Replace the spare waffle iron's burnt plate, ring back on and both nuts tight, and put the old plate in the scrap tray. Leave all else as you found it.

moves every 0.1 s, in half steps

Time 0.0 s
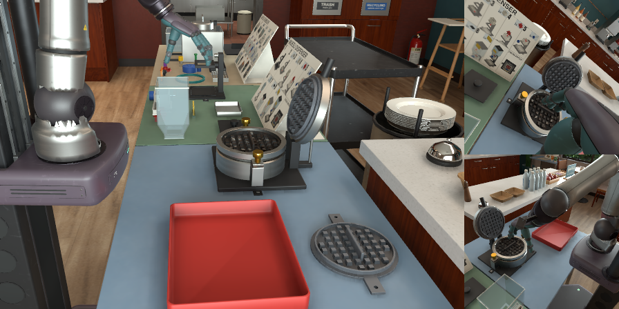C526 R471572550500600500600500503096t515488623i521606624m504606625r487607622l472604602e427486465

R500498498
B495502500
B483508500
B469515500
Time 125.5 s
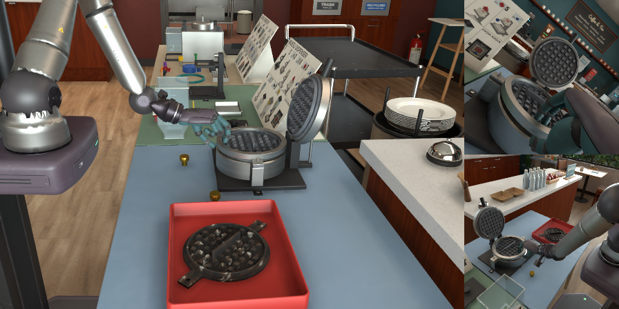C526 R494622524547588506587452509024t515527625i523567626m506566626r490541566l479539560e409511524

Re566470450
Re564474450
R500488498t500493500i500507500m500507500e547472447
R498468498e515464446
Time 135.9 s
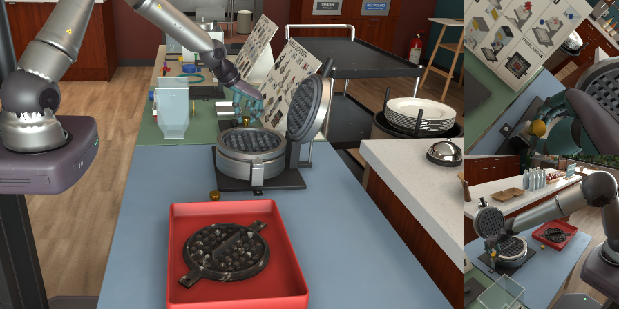C526 R515617555499600501598501520020t515528624i524563626m506562625r490543556l478542551e426510518

R496502498496614498500
R496502498496626498500
R496502500496632498500t502521493i498487496m500494498
R496502500496634498500
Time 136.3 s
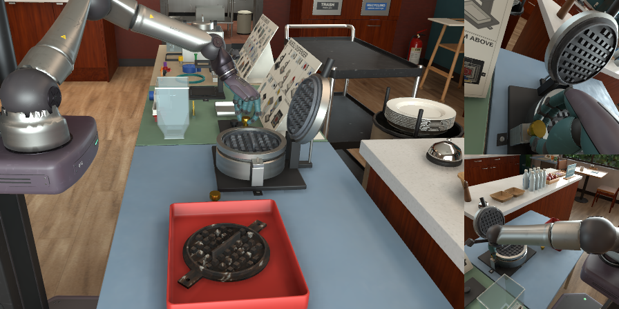C526 R514617556499600501585501448020t514528624i524563625m506562625r490543556l478542551e411532539

R496502500498634498500
R496502500498634500500
R498502500498634500500t506522493
R498502498496616502500t504512497i498493498m500496498
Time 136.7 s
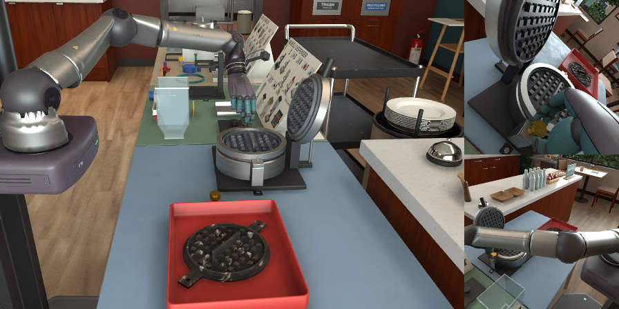C526 R514617556501600501521500402020t512528624i524563626m506563626r490543556l478542551e425549542

R498502498498578502500t501501500i500499500m500499500
R498502496498520502500t501498500i500502500m500501500
R496502498500454502500t501496500i500504500m500503500
R496502498500404502500t502494500i500508500m500508500r500499502l500499501e389456532
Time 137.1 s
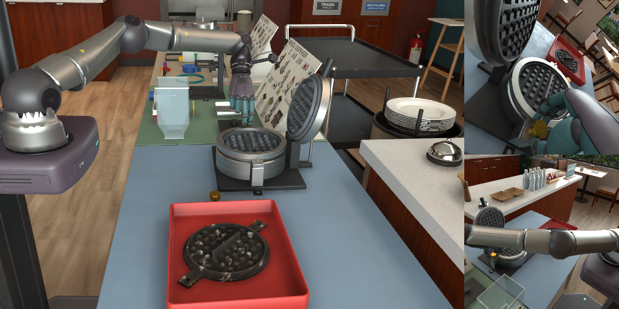C526 R514617556500600500509500400025t512525624i524565626m506565626r490543556l478542551e433553540

R496498498500378500500t502495500m500508500r500499504l500498504
R495496494500370500500t502499500i500504500m500505500l501498505
R495496494500368500500m500501499r500499506l501499503
R495498494500366498500l501500502
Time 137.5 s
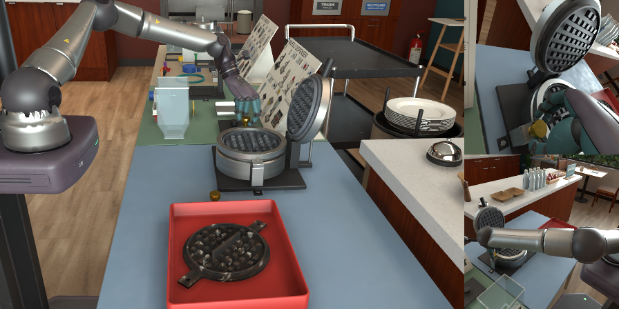C526 R514617556499600501574501433035t514522624i524571626m506572625r490541561l478540556e413539542

R496498496500366498500m500499500r500499505l500500502
R496498496500372498500r500500502
R498498498500384498500r500500502l500500502
R498498498502394498500
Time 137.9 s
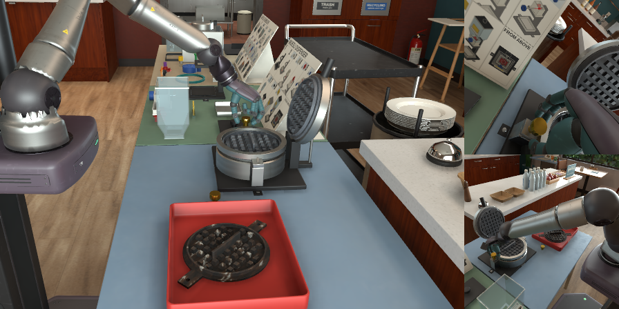C526 R514618555498600499599502512034t514522624i524571626m506571625r490540565l478540558e417517528

R498494500502402498500e621418354
R500492500504410498500e623444350
R500490500502414498500l501499501e621470352
R502490500502412500500e619492354
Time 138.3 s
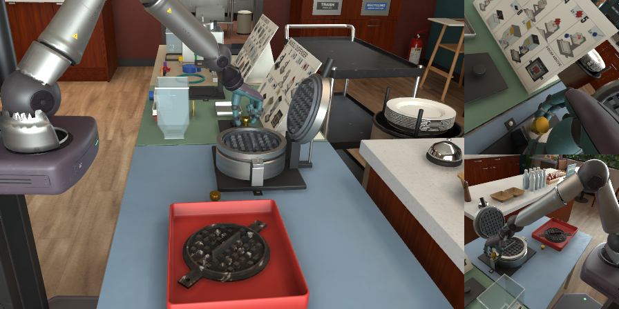C526 R514618555499600498579502562034t514522624i524571626m506571625r490540566l478539559e438506503

R502488502504406500500e617514359
R504490502504400500500
R504490500506390499500
R504492498504378500500
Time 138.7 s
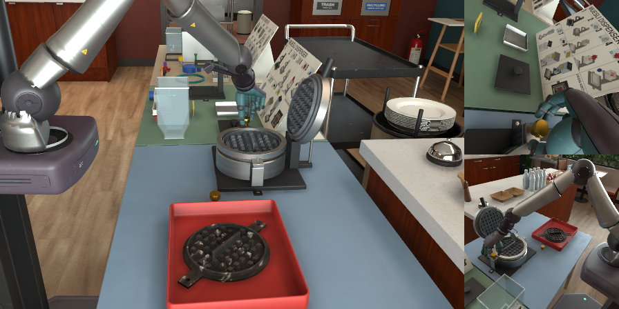C526 R514618556500600498528502596034t514522624i524571626m506571625r490540566l479539560e457510482

R506492495504370502500e590590452
R504494496504368502500e578600495
R502496498504368502500
R502496496502368502500
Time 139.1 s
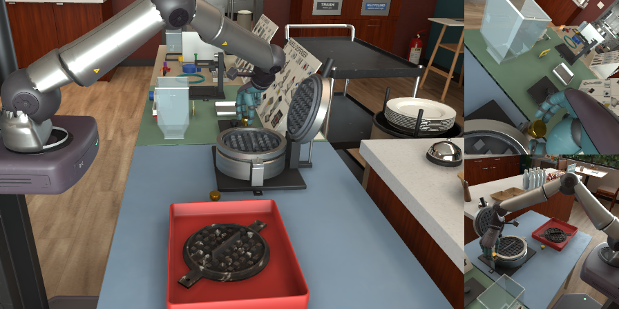C526 R514617556501600500451501587034t514522624i524571626m506571625r490540566l479539560e471526478

R502498496500368502500
R501498494500372502500t501504500i500494500m500495500
R499500494500402502500
R497498494500440502500t500504500i499493500m500495500
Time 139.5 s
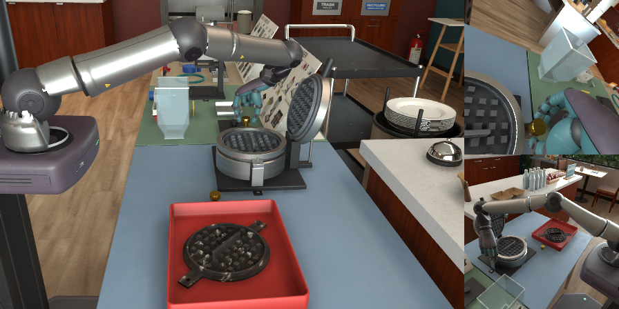C526 R515617557500600500407500536026t515526624i524567626m506567625r490540566l479539560e476546493

Rt500504500i499498499m500495500
R497498494498490500500m500497500
Rt500504500i500499499m500500499
R500498496t500503499i500496499m500497498
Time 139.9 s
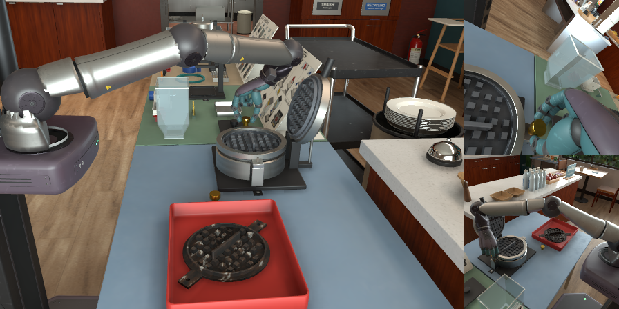C526 R515617556500600500404500529023t515528624i524567625m506566626r490540566l479539560e476550496

Rt501510497i499492498m500493497r500500498l500500498
Rt502516495i499489497m499489496r500500497l501500497
R498498496500506500500t502518495i498488497m499488496
R500498496500540500500r500500497l501501497
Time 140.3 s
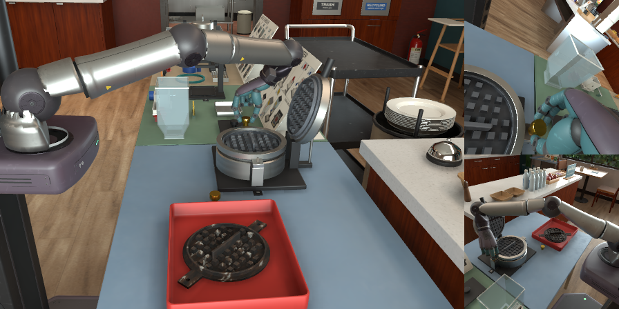C526 R514617556500600499405500531020t515529624i524565625m506564625r490540563l479539557e476550497

R500496496500582500500m500490496r500500497
R500496496500614500500l500500498
R498496496500628500500r500500497l500500498
R498498496500632500500e455382426
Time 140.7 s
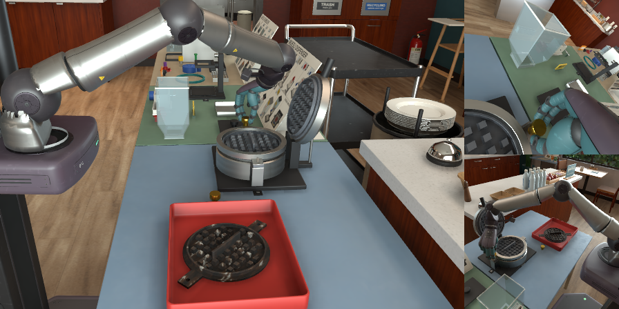C526 R515617556499600499443501582020t515530624i524565625m506563625r490540560l479540554e475534482

R498498496500634498500t502517494m500491497r500501497l500501498
R498498496500634498500
R496498496502632498500
R496500496502622498500t503519494i499491497m500492497r500501498l500501499
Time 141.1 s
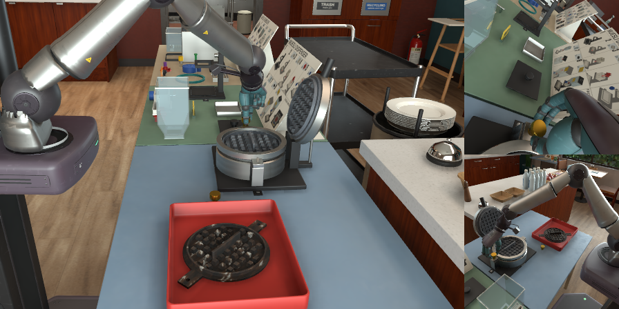C526 R514617556499600499520501598020t514529624i523564625m506563625r490541558l478541552e464516477

R496500496500614498500
R496500496500604500500
R496500496500596500500r500502499l500501499
R496502498500588500500e383494643
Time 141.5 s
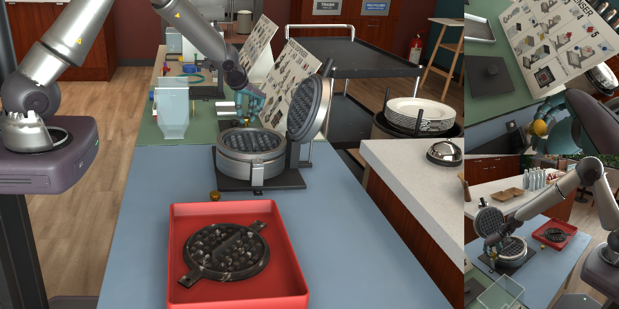C526 R514617556499600500569501572020t514529624i524565625m506563625r490542556l478542551e446506493

R496502498498586498500e375516652
R496502498498588498500
R496502498496590498500e366572659
R496502500496600500500
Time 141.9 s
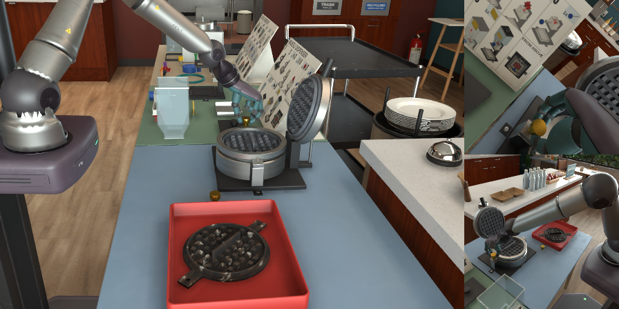C526 R514617555499600501598501520020t515529624i524565625m506563625r490543556l478542551e424511519

R498500500496612498500
R496500502496622498500
R496500502496628498500
R498500502496630498500
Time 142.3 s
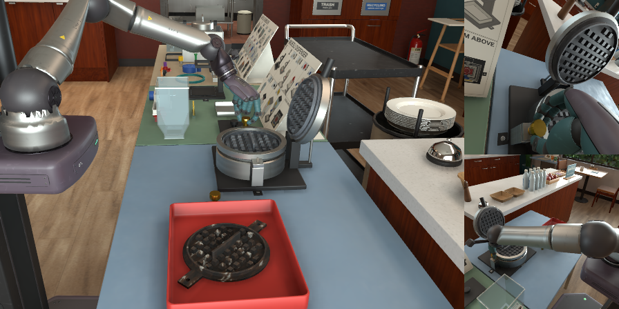C526 R514617556499600501590501457020t514529624i524564625m506563625r490543556l478542551e409534540

R498500502496632500500
R500500502496632500500
R500502500496632500500
R500500500496610500500t503510498i499495499m500496498
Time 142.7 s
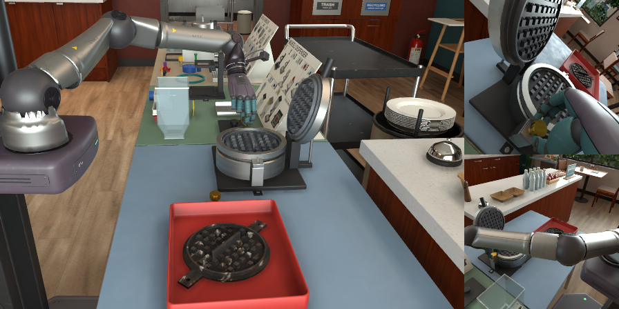C526 R514617556501600500523500403020t512529624i524564625m506564625r490543556l478542551e424551543

R498500498498572502500t501500500i501500500m500499500
R498500498500514502500t502497500i500502500m500501500
R498500498500448502500t502496500i500504500m500503500e444484521
R496500498500400502500t503495500i499506500m500507499r500499502l500499501
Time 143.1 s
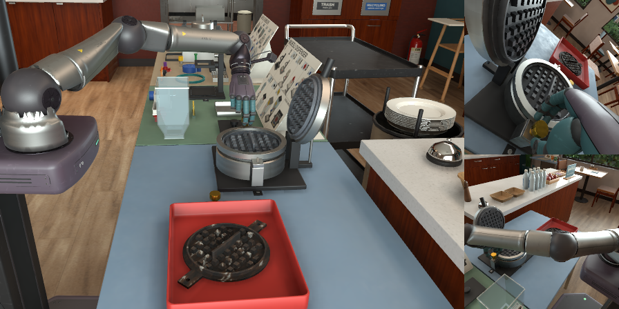C526 R515617556500600501522501402027t513525624i524567625m506567626r490543556l478542551e431554541

R494498499498376500500t502496500m501506499r500496504l501497503
R494496497498370500500t502498500m501504500r500499505l501498506
R494498497498368500500m500501500r500499503l501499504
R494500497498368500500m500499500r499501505l500500502
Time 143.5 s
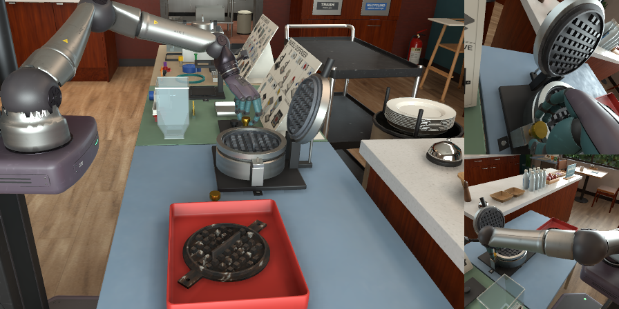C526 R515617556499600501584501445034t515523624i524571625m506572625r490541561l479540556e411540542

R494500497500368498500m500499500l500500502
R496500496500374498500
R496500496500384498500r500500502
R496498498500394498500l500500502
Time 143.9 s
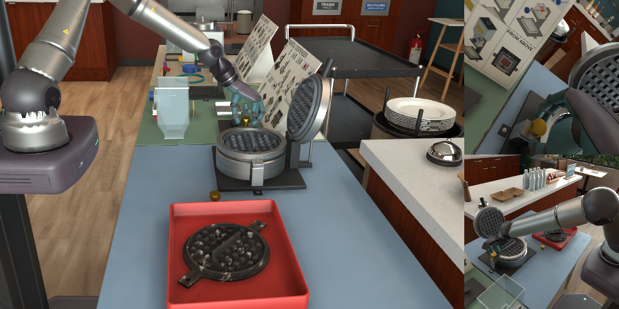C526 R514618555498600499599502516034t515523624i524571625m506571625r490541565l478540558e418517527

R496494502502402498500e625418352
R498490502502408498500r500499501
R500490502502412498500e621474352
R500490502502408500500l501499501e619498356
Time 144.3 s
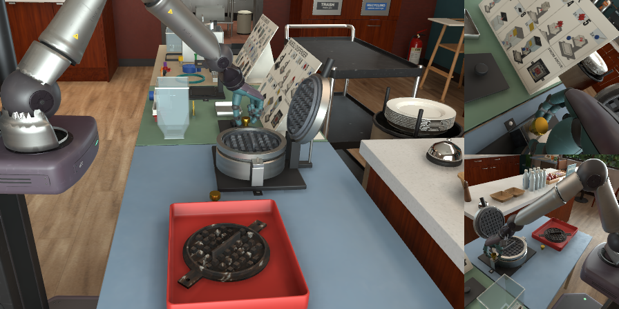C526 R514618555499600498576502565034t515523624i524571625m506571625r490540566l478540559e439506502

R500490502504402500500e614520363
R500490502504394500500
R502490500506384499500
R504492500504374502500
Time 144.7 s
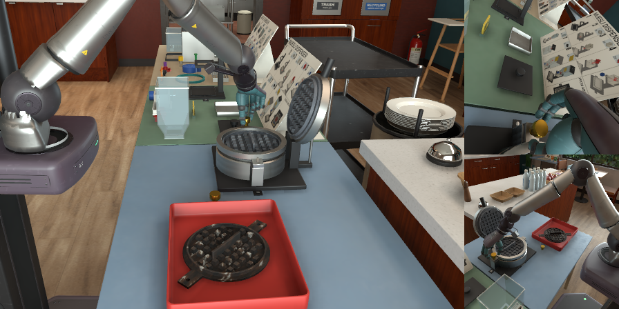C526 R514617556500600498521502598034t515523624i524571625m506571625r490540566l479539560e458511482

R504494498504370502500
R504494498504368502500
R502496496502368502500e564612536
R501498494502368502500
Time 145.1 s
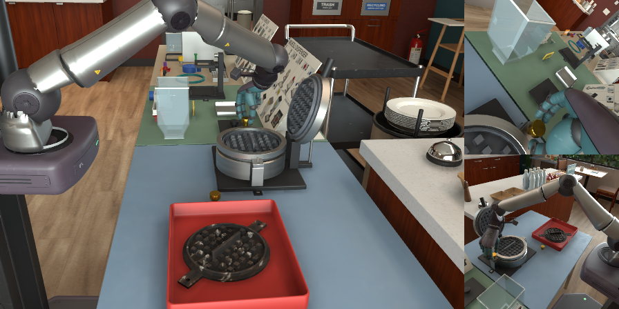C526 R515617556500600500445501584034t515523624i524571625m506571625r490540566l479539560e472528479

R500498496500368502500
R497500494500380502500t500504500i500496500m500495500
R497498494500414502500
R495498494500452500500i500496500m500495500
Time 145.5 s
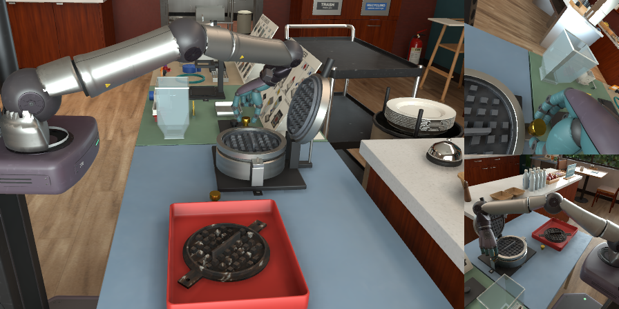C526 R515617556500600500407500537028t515525624i524568625m506567625r490540566l479539560e476547494

R497498494500480500500t500503500i500496500m500495500
Rt500502501i500501500m500501500
Rt500502501m500501500
Rt500503500
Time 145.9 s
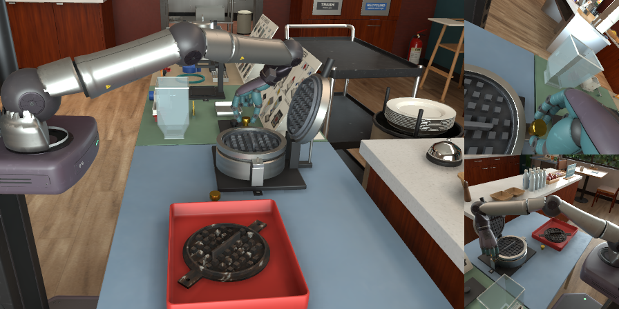C526 R515617556500600500404500529025t515528625i524568625m506568626r490540566l479539560e476550496

R498498498t500505500
R498498498500512500500t500505500
R498498498500552500500t500505499i500498500m500497499l500500499
R498498498500592500500t501512496i499494499m500493497r500500497l500500498
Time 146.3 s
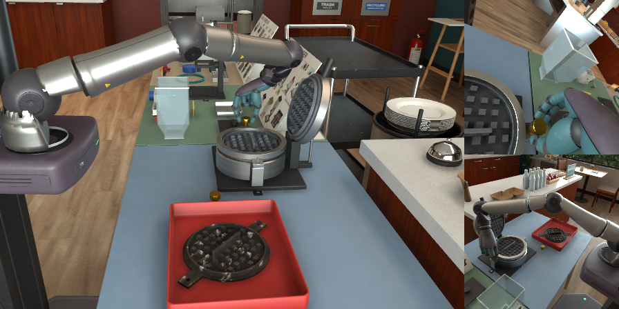C526 R515617556500600500411500545023t515530625i524568625m506567625r490540566l478539559e476547494

R496496496500620500500t502518493i499491498m499489496l501500497
R496496496500630500500t503518493i499491497r500500497l501501497
R496496496500632500500t503519494i499490498r500500497e450384438
R496496498502632500500i498491498r500500497l501501498
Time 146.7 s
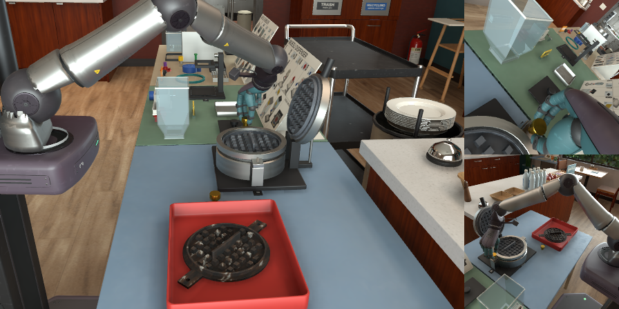C526 R515617556500600499458501591020t514531624i524566625m505565625r490540562l479540556e472527478

R496496498502632500500r500500497l500500498
R496496498500628500500r500500497l500500498
R496498498500620498500
R496498500500612498500r500501497l500501498
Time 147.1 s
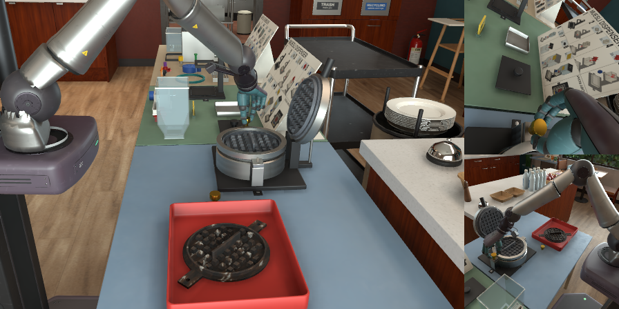C526 R514617555499600499533501594020t514531624i523566625m505564624r490540559l479540554e458511481

R496498498500602498500
R496500500500594498500e386478635
R498500500500588498500r500501499l500501498
R498500500498588498500e372526654
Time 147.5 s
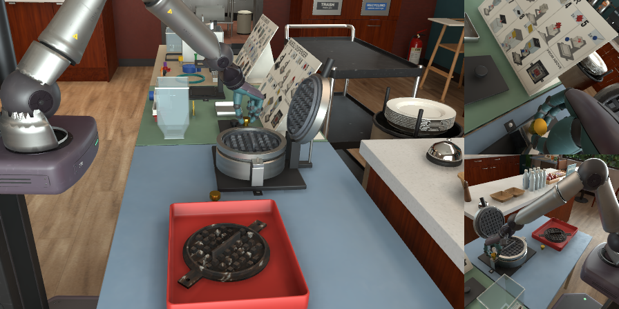C526 R514617555499600500584501554020t514531624i523566625m505564624r490541557l478541551e439506502

R498500500498590498500
R498500500498594498500m501493498r500502499
R500500500498604498500
R500500500498616498500
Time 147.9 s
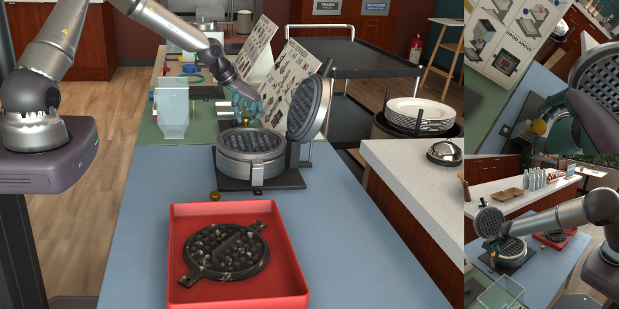C526 R514617556498600501600502498020t515530624i524566625m506564625r490543556l478542551e417517528

R500498502496624496500
R500500502496630496500
R500500502496632498500
R500500500496632498500
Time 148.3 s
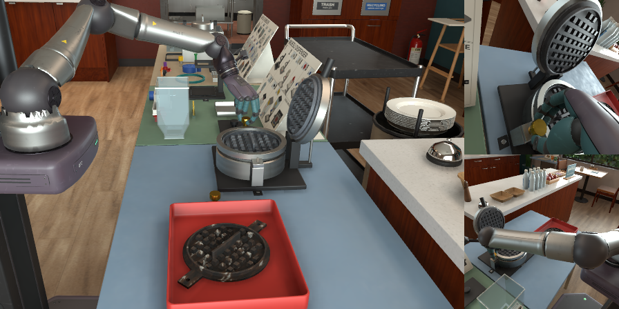C526 R514617556500600501577501436020t513530624i524565625m506564625r490543556l478542551e410542543

R500500500498632500500t506521493
R500500498498628500500t505518494i499494498m500494498
R500500496498600500500t502507498i500497499m500497499
R500500496496560502500t500499500i500501500m500501500
